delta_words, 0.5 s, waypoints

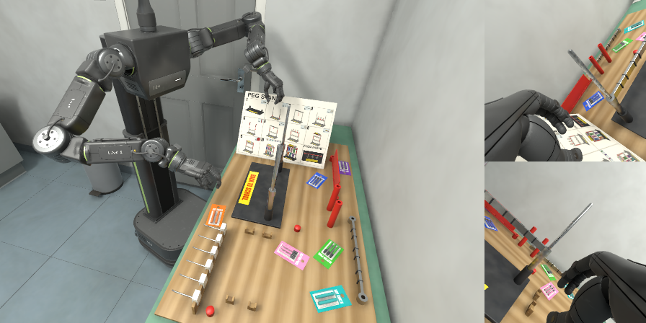R -76 532 572, 44 89 -11, 87 -45 -20, 30, tips 12 18 105, 20 61 105, 5 61 105, -8 34 56, -18 33 51. L 144 412 978, 5 100 -1, -83 5 56, 26, tips 12 -20 104, 20 -58 105, 5 -59 105, -9 -34 55, -18 -33 50. Base. Camera 706, 2 60 80, 100 -4 0

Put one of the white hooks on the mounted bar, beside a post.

R right 39 down 77 near 73 tipaway 7 cw 2 tipleft 25 open 1t500501500i500500500r500500500l500500499 L right 0 tipaway 0t500500500r500500500l500500500 B500500500
